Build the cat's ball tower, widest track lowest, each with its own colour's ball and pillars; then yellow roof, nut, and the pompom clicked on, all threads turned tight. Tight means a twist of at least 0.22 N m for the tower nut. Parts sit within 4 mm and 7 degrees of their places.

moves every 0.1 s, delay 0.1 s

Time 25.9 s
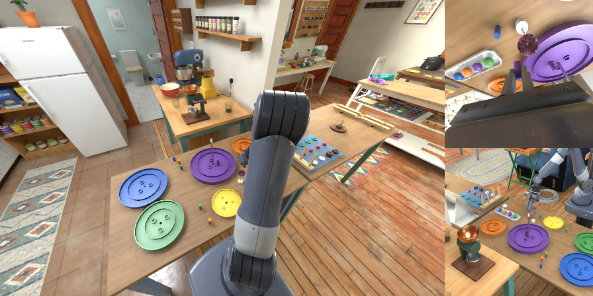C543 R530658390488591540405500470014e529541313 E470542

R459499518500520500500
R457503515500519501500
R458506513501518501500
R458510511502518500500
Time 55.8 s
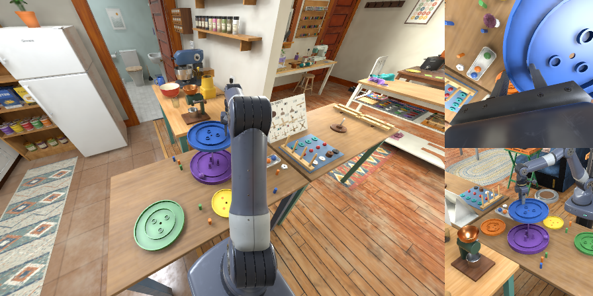C543 R514625410501600500400501505045e517550327 E470542

hold
hold
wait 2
R499499499500500502500
hold
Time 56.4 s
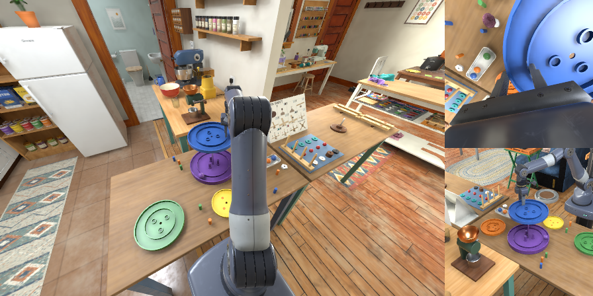C543 R514627410501600500400501505045e517550328 E470542

hold
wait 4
R499500498
R499502497
R500503498
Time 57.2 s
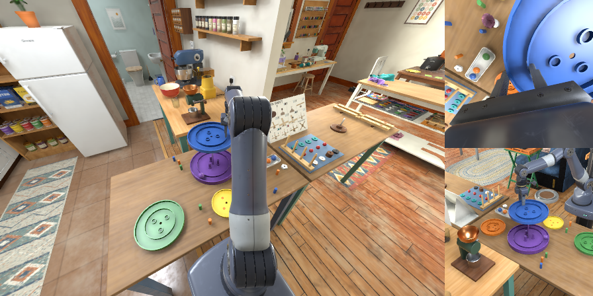C543 R513627410500600500400500505045e517550328 E470542

R500504499
R500505499
R500504499
hold
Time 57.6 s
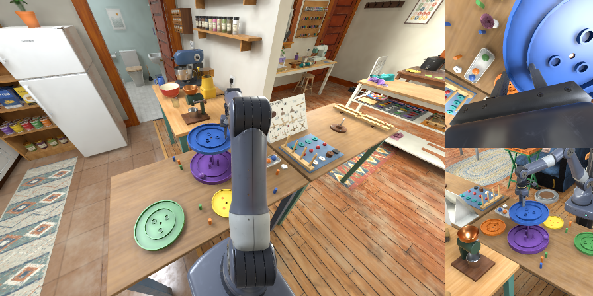C543 R513629410500600500400500505045e517550328 E470542

R500499499
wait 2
R500506499
R500514499
R500525498
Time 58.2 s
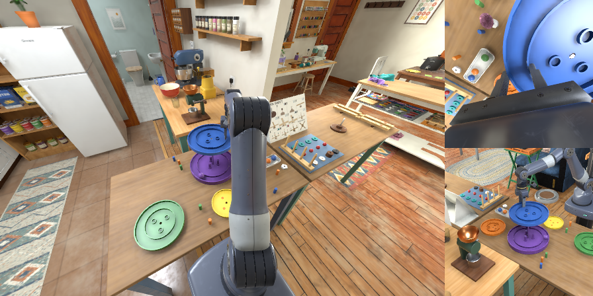C543 R513631410500600500400500505045e517551329 E470542

R500532498
R500536499
R500537499
R500538499
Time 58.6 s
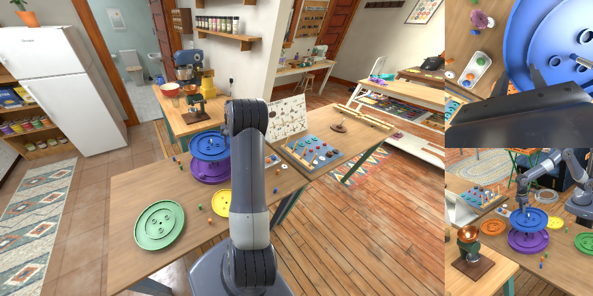C543 R513645410500600500400500505045e517554332 E470542

R500537498
R500536498
R500533498
R500525499
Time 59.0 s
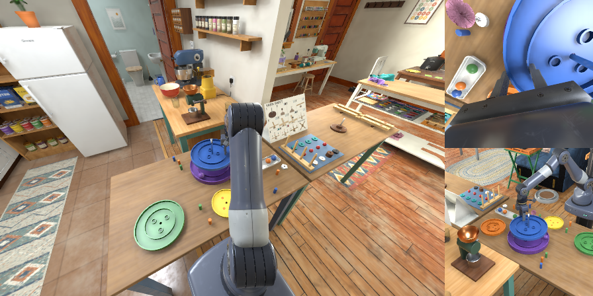C543 R513662410500600500400500505045e516559338 E470542

R500517499
R500510499
R500507498
R500503498
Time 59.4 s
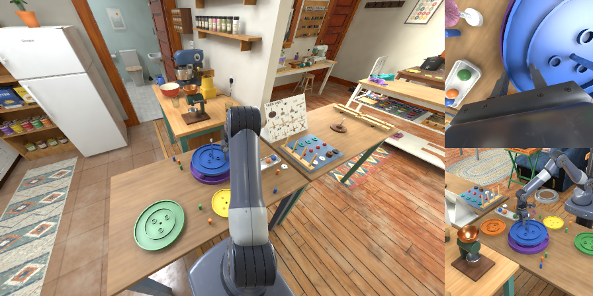C543 R513671410500600500400500505045e516563341 E470542

R500500499
hold
hold
R500499499500500500510
hold
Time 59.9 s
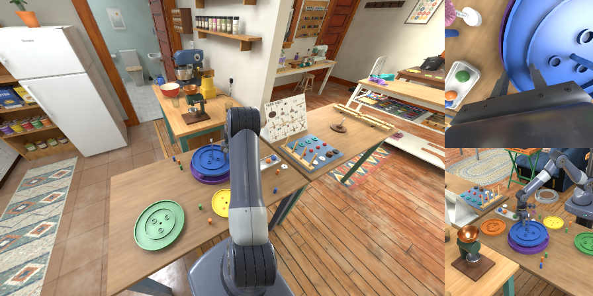C543 R513672410500600500400500505045e516564342 E470542

hold
hold
hold
hold
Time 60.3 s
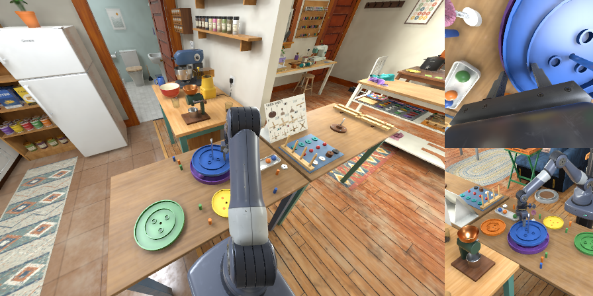C543 R513672410500600500400500505055e516564342 E470542

R500492499
R501485498501499500500
R507485495502497500500
R516490489503495500474
R528495481506492500500
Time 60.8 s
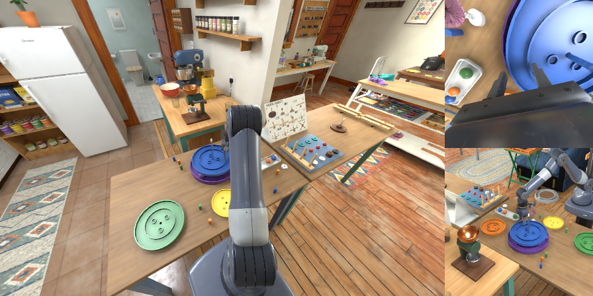C543 R514668409500600501400500503055e517561339 E470542

R539498474509489500500
R545500469510487501500
R547502466511487502500
R547503465511488502500
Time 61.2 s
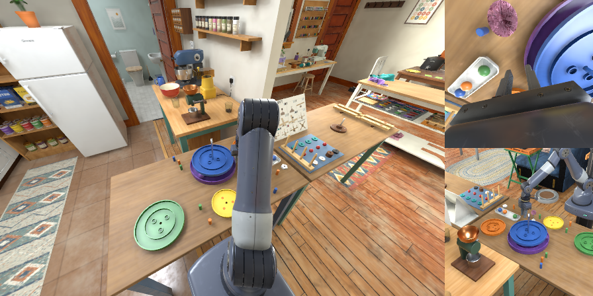C543 R529667399498599513401500487029e525552330 E470542

R546504464510489502500
R546504464510489502500
R545505463510489502500
R545506463510490503500
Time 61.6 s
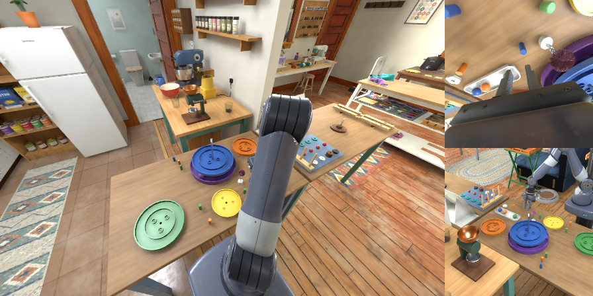C543 R549669384491596527404499471029e537546320 E470542

R543506463510491504500
R539507466509492504500
R534508469509492503500
R524509478506494502500
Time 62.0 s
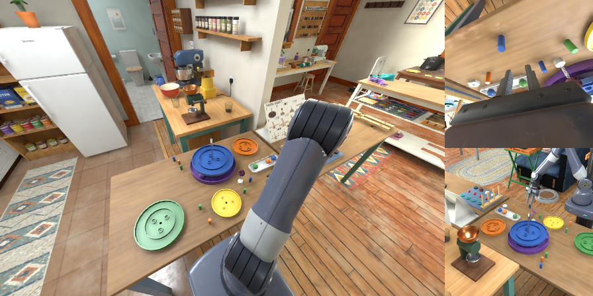C543 R568672368481590539409499459029e552547312 E470542

R514509486504497501500
R506505494
R502501498
hold
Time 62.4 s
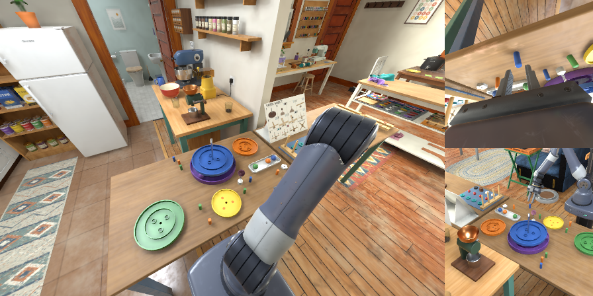C543 R576675361477586545411500454029e560550309 E470542

hold
hold
R499500500
R499500501
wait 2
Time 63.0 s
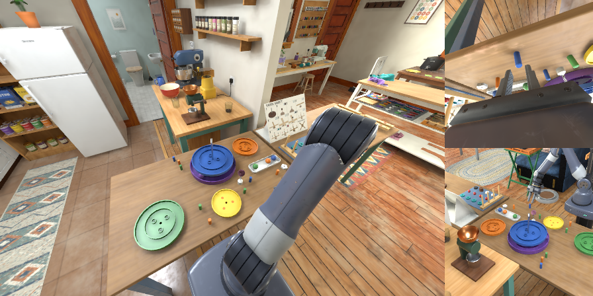C543 R576675361477587544411500454029e560550310 E470542

hold
R498506501
R497512501
R497517502
R497518503
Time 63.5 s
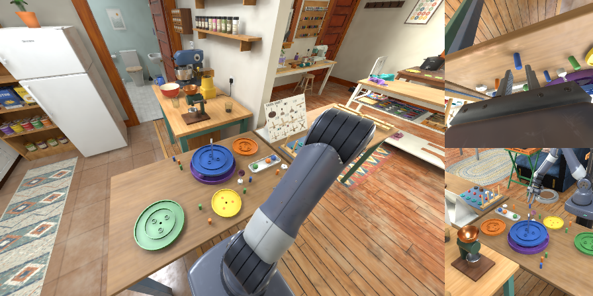C543 R575678362477587544411500454029e561551311 E470542

R497515503
R498510502
R499505501500500500500
hold
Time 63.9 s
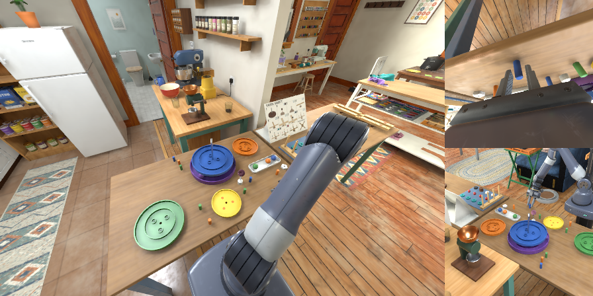C543 R574684363477587544411500454029e564556315 E470542

hold
R500499500500500500471
hold
hold
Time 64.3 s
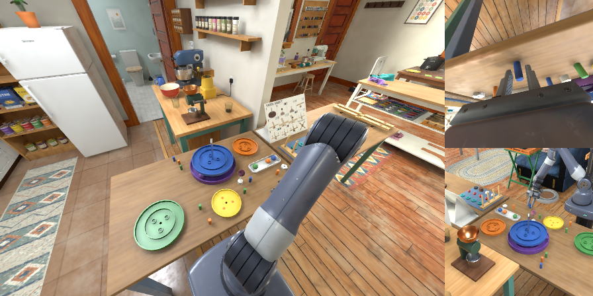C543 R574685363477587544411500454025e565556316 E470542

hold
hold
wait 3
R499492500
R497484502
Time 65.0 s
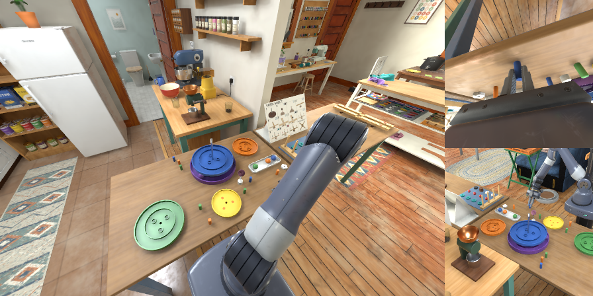C543 R574685363477587544411500454014e565556316 E470542

R490479508500498500500
R480477516500496500500
R470476524500494500500
R461476530501492500500
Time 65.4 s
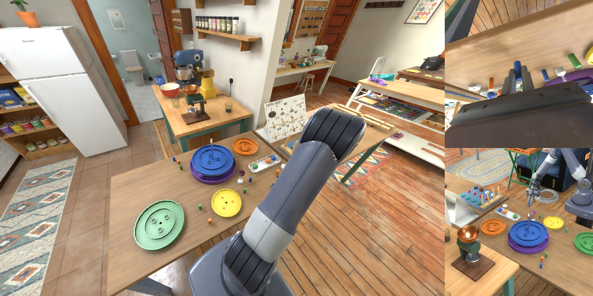C543 R570677367476587543413500451014e558551314 E470542

R457479532501491501500
R454481532500491501500
R454484531500491500500
R452485530501490500500
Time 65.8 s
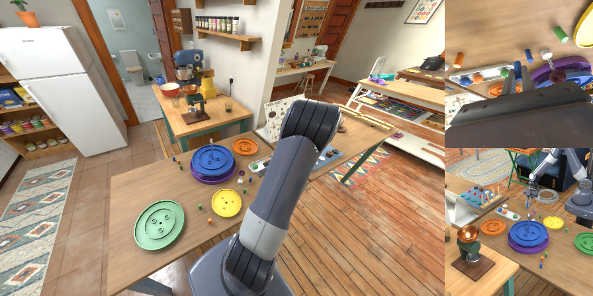C543 R552667380470587540420500440014e545547316 E470542

R451486530501490501500
R450488529500491501500
R451491528500491500500
R449492527500490500500
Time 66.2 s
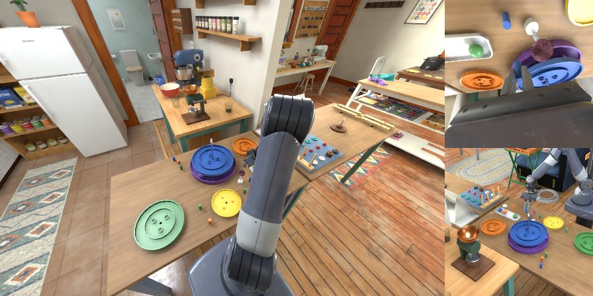C543 R531662393465587535429500430014e535547321 E470542

R448494526500490501500
R449497525501491501500
R452501523501491500500
R457504519500492500500
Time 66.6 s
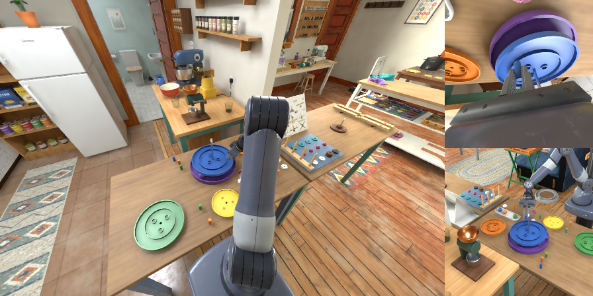C543 R509659405460587530440500420014e525550327 E470542

R470507513500495500500
R483508507
R493504503501499501500
R498501500
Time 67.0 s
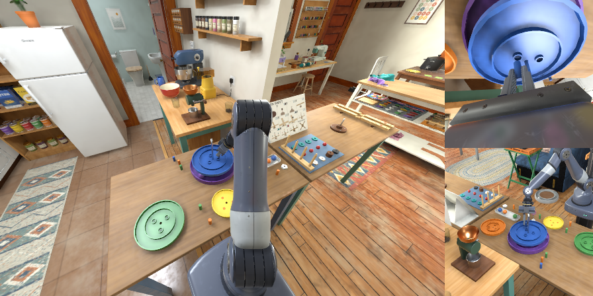C543 R495662411458587527446500416014e519555333 E470542

R501499499500500500500
hold
R500499499
hold
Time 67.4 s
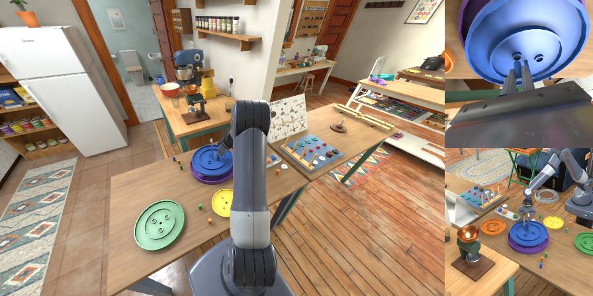C543 R494663411458587527447500415014e519555334 E470542

hold
R501499499
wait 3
R500503498
R499506497
R499507498
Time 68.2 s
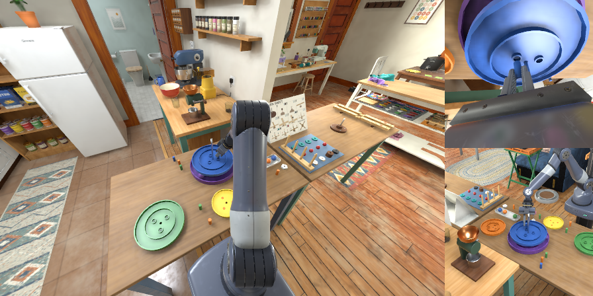C543 R494663411458587527447500415014e519555334 E470542

R499506499
R500506499
R500507499
R501506500
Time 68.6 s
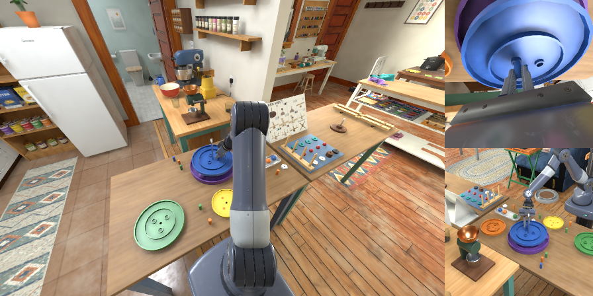C543 R494666411458587527447500415014e519556335 E470542

R500504500
hold
R500500499
hold
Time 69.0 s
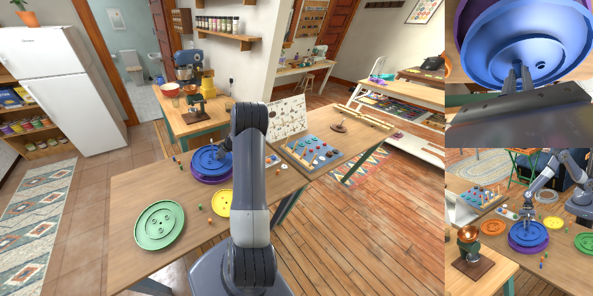C543 R494668411458587527447500415014e519557336 E470542

hold
R500500499500500500512
hold
hold
hold
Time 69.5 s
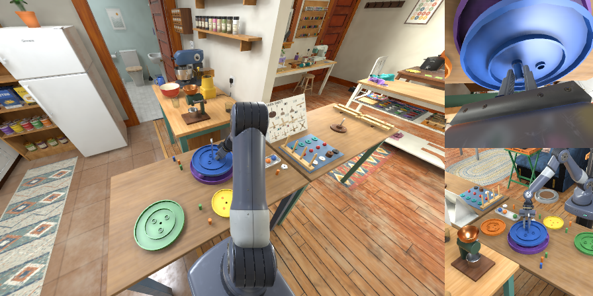C543 R494668411458587527447500415026e519557336 E470542

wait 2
R504491498
R507483496
R510480494
R513482493500501500500
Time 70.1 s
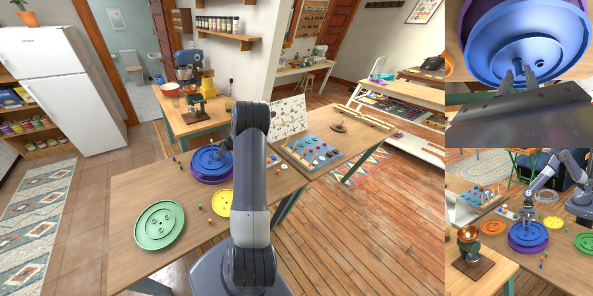C543 R495665410458587527447500415026e520555334 E470542

R524487492500503500500
R536494490500504500503
R547500485500506501500
R553504481500508501500
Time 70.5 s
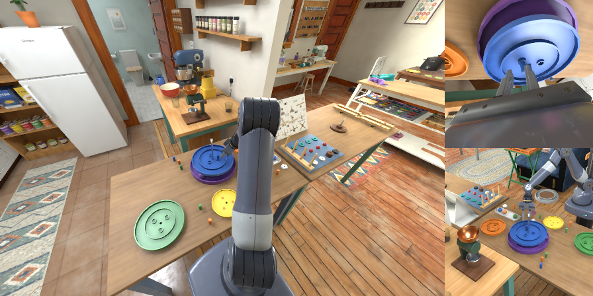C543 R505659407459587528444500417029e524551329 E470542

R553507477500509500500
R551510474500510500500
R548514469500510500500
R544517466500510499500
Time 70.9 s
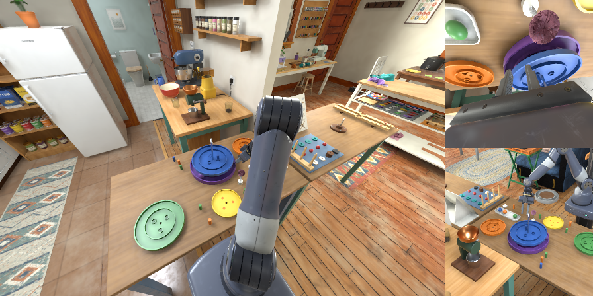C543 R528662398462586534433499426029e535549324 E470542

R534519465500510499500
R524521466499509499500
R513520476499506499500
R506516486499504499500
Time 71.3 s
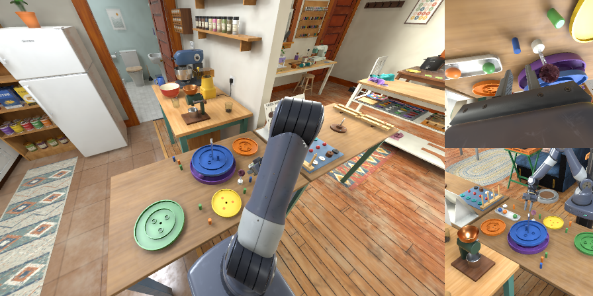C543 R543671383467586539423500436029e543549321 E470542

R501509494
hold
hold
hold
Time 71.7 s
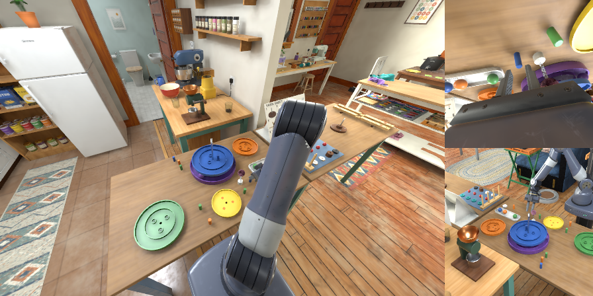C543 R544675380469587539421500439029e545550322 E470542

hold
hold
R499500501
hold
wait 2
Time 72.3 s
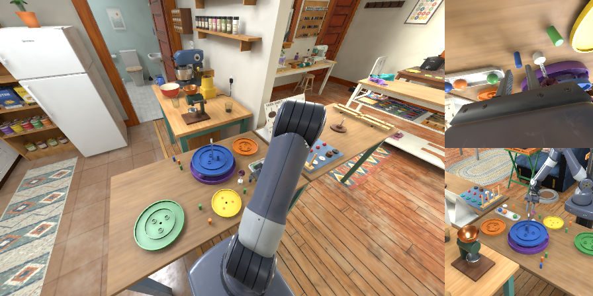C543 R544675380469587539421500439029e544550322 E470542

R499505500
R498511501
R496516503
R496517503
R497515502
